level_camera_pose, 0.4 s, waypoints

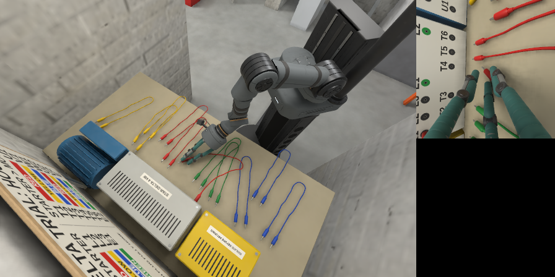R -77 808 298, -72 58 -38, -15 41 90, 28. Base. Camera 831, 2 90 45, 100 -3 0
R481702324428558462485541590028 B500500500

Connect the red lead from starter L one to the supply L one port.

R481703324428558462485541590000
